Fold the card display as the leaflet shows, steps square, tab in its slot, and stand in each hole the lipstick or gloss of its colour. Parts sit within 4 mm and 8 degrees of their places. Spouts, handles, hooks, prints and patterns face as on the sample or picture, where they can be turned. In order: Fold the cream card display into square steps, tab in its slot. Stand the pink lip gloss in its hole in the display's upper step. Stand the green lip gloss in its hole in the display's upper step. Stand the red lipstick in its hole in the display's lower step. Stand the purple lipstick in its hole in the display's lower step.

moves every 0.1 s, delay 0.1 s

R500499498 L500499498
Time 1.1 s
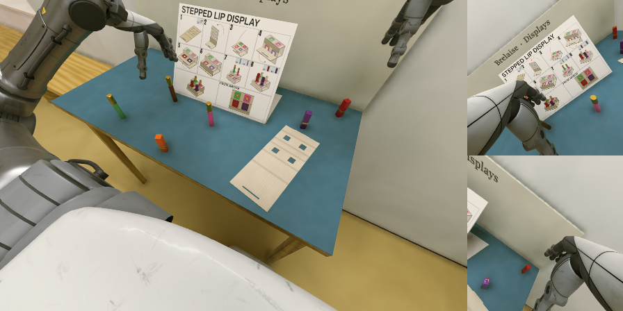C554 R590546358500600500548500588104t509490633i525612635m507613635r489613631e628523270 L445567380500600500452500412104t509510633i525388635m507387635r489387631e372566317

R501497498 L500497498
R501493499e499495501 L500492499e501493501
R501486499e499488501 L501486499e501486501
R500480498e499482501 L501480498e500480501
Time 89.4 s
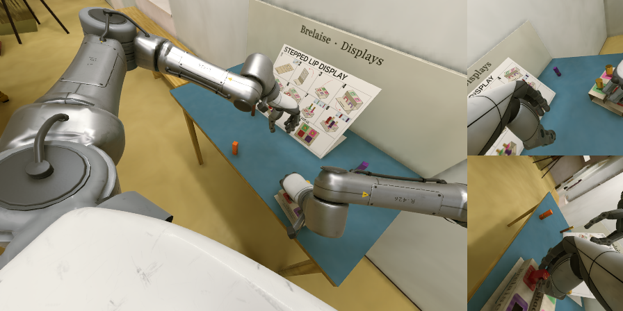C554 R551644312534592521455496589018t516533635i525567635m506567636r489560631e629574265 L542613360500600500401500488038t514476634i525422635m506423635r488422632e430543360

R500501498t500499500i500501501m500501500r500502500
Rt500498500i500503500m500502500r500503500
Rt499494500i500506500m500507500r500507500
R500499499t499492500i500509500m500509500r500513500
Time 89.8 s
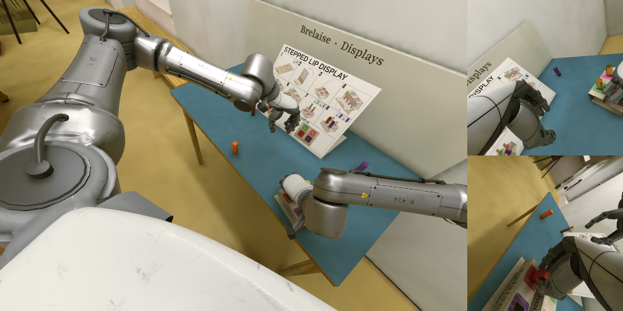C554 R551644312534592521455496589024t515530635i525571635m507570636r489565631e629575265 L542613360500600500401500488038t514476634i525422635m506423635r488422632e430543360

R499491499t499493499i500508500m500508499r500514500
R500481499t499496500i500504500r500509500
R504467499500501500500
R510454499500503500500
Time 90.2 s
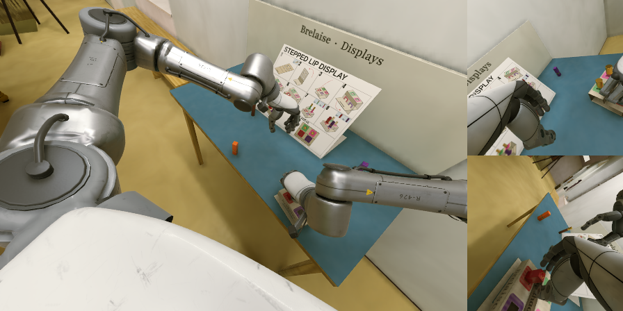C554 R552636312534592521456496589039t514523634i525578635m507578635r489578631e630569266 L542613360500600500401500488038t514476634i525422635m506423635r488422632e430543360

R522454498500507501500
R537463499500512502500
R548476501500515503500
R554488503499516503500
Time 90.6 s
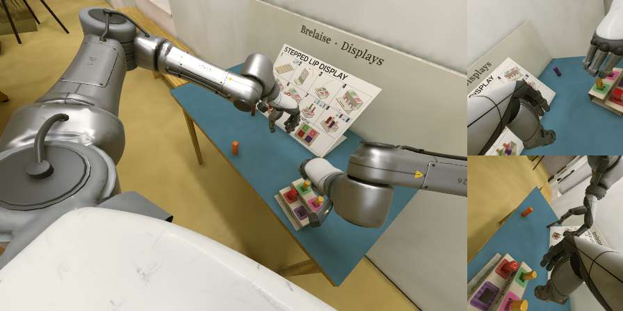C554 R563622312534592517467495594039t514523635i525578635m507578635r489578631e636557261 L542613360500600500401500488038t514476634i525422635m506423635r488422632e431543360

R556494506499518503500e522490459
R556497507500518503500e516493462
R553497509500518503500
R552497513500519503500
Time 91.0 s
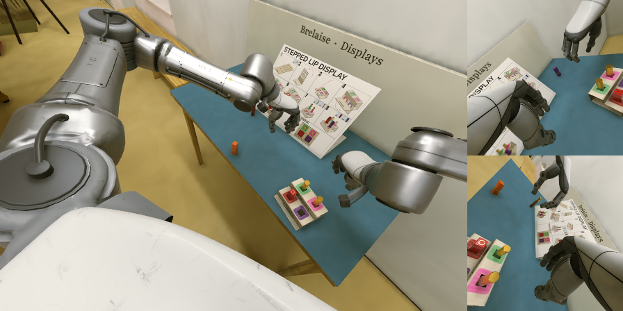C554 R590619315532595506496495600039t514523635i525578635m507578635r489578631e646550241 L542613360500600500401500488038t514476634i525422635m506423635r488422632e430543360

R548497519500519503500
R545497524500519503500
R540497528500519503500
R537497531500519503500
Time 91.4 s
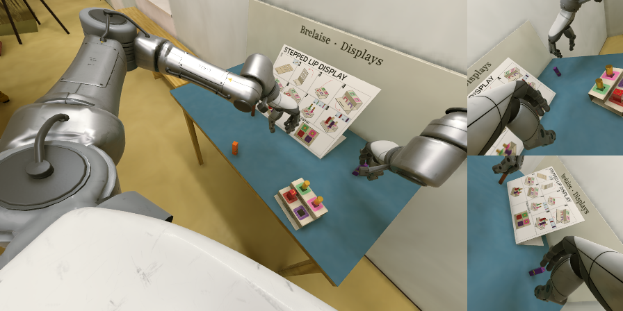C554 R608619323528596498522496598039t514523635i525578635m507578635r489578631e647549238 L542613360500600500401500488038t514476634i525422635m506423635r488422632e430543360

R533499531500519503500
R530504529500519502500
R525517526501518502500
R520530523501516502500
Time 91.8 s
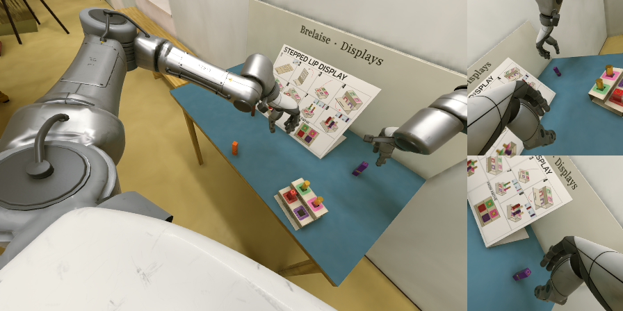C554 R622620336521597490549499587039t514523635i525578635m507578635r489578631e645551245 L542613360500600500401500488038t514476634i525422635m506423635r488422632e430543360

R513537515500513502500
R505536508501508501500
R500524502501504500500
R498509499
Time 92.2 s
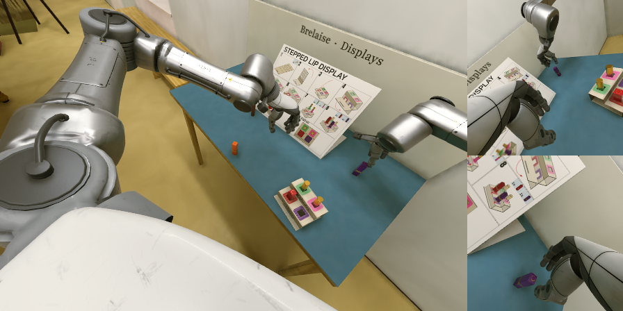C554 R627635342516598486563501578039t514523635i525578635m507578635r489578631e641560252 L542614360500600500401500488038t514476634i525422635m506423635r488422632e430543359

hold
hold
hold
hold
hold
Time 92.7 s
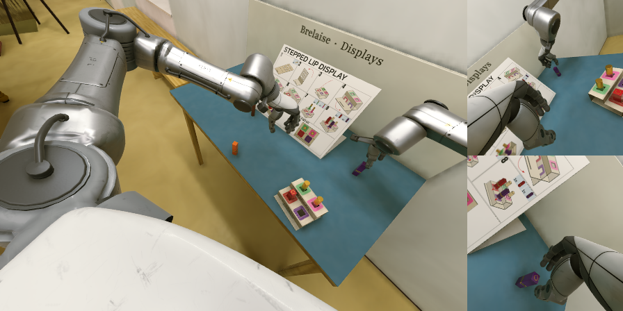C554 R627636342516598487563500577039t514523635i525578635m507578635r489578631e640561252 L542613360500600500401500488038t514476634i525422635m506423635r488422632e430543360

R499499499
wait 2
R499509500t501506499i500497500m500498500r500497500
R499518500500499500500t501508500i500495500m500496501r500495500
R499518500i500495500r500495500
R499512499t501504500i500495500m500495500r500495500
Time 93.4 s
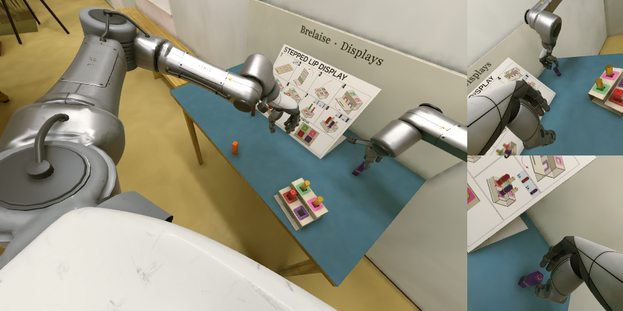C554 R627641342516598487563500578029t515529634i525574635m507576636r489575631e639565253 L542613360500600500401500488038t514476634i525422635m506423635r488422632e430543360

R499506499t501504500i500495500m500494500r500495500
R500502499t501504500i500495500m500494500r500495500
R500501499t501504500i500495500m500495500r500495500
Rt501504500i500495500m500494500r500495500
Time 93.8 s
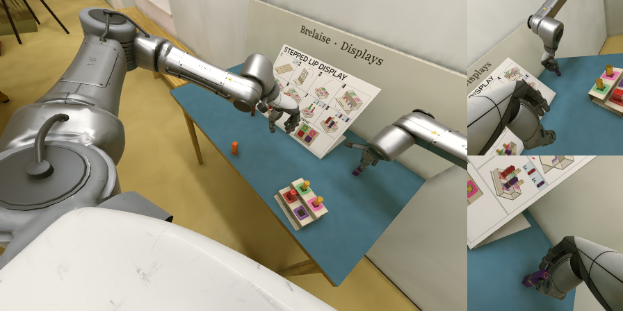C554 R626644342516598487563500578019t516534634i525569635m507570636r489569631e639566253 L542613360500600500401500488038t514476634i525422635m506423635r488422632e430543360

R500501499t500501500i500499500m500499500r500495500
Rt501507498i499497499m500498499r500496500
R500502498t501514496i499494498m500497498
Rt502518494i499491497m500495498
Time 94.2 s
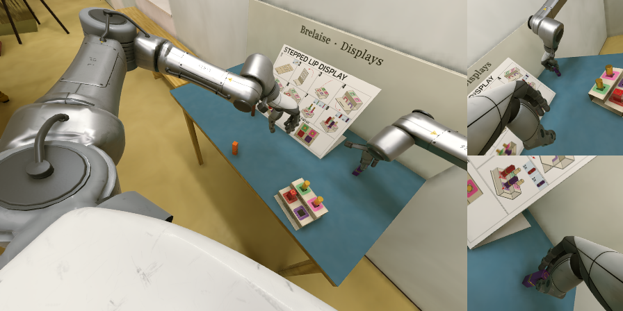C554 R627644342516598487563500578017t516534635i525567636m507567636r489563631e639566254 L542613360500600500401500488038t514476634i525422635m506423635r488422632e430543360

R500496499t502517494
R499489499t502517495i498490497m499494498r500499500
R499475499t501517495
R499465499t501516495
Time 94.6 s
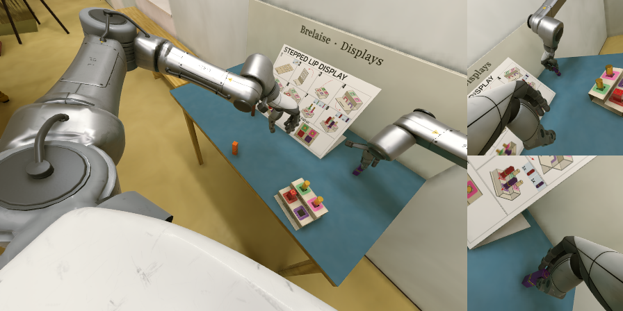C554 R626643342516598487563500578015t516536634i525567636m507568636r489562631e639565253 L542614360500600500401500488038t514476634i525422635m506423635r488422632e430543360

R499474499t501516494
Rt501516494
Rt501516494
R500499500t501516495
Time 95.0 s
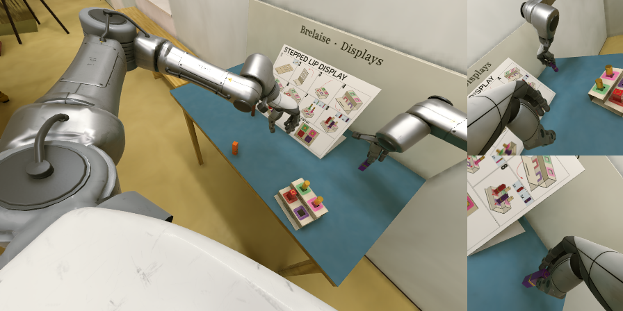C554 R627633342516598487563500578015t516536634i524567636m506567636r489561631e641559253 L542613360500600500401500488038t514476634i525422635m506423635r488422632e430543360

Rt501516495
Rt501516495
Rt500516495
R499498498t500516495
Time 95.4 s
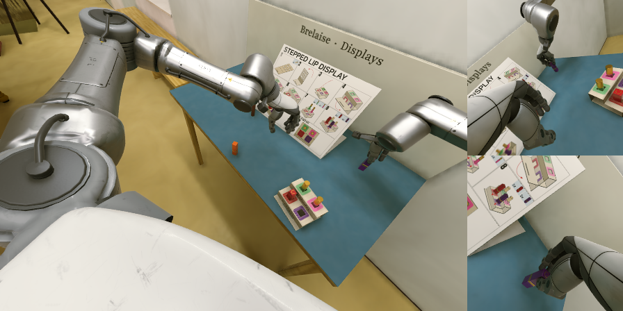C554 R627633342516598487563500578015t516536634i524567636m506567636r489561631e640559252 L542613360500600500401500488038t514476634i525422635m506423635r488422632e430543360

Rt500516495
Rt500516495
Rt500516495
Rt500516495
R490496494500496499500t500516495
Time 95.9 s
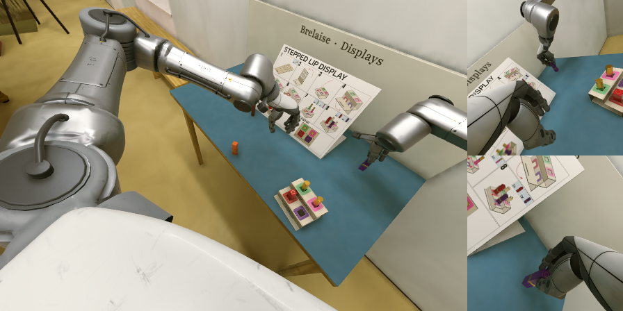C554 R626633342516598487563500578015t516536634i524567636m506567636r489561631e641559252 L542613360500600500401500488038t514476634i525422635m506423635r488422632e430543360

R474490484501488500500t500516495e505498490
R462485476501483500500t500516495e508494485
R458483473500481500500t499516495e507491487
R457484474500481500500t499516495e506492489
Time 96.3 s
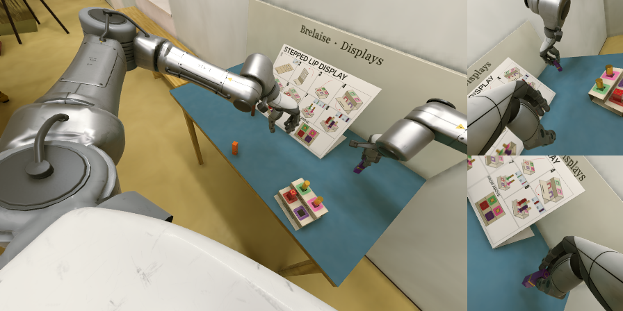C554 R613628334519598492544499590015t516536634i524567636m506567636r489561631e643556247 L542613360500600500401500488038t514476634i525422635m506423635r488422632e430543360

R457485474500481501500t499516495
R458485474499481501500t499516495
R458484474499481501500t499516495
R459484474500481501500t499516495
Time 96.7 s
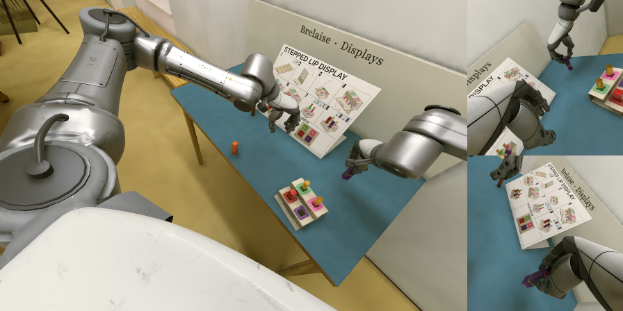C554 R595621324520598498517499599015t516536634i524567636m506567636r489561631e645552243 L542613360500600500401500488038t514476634i525422635m506423635r488422632e430543360

R458484474500480501500t499516495
R458484474500481500500t499516495
R458484474500481500500t499516495
R458485474500481501500t498516495
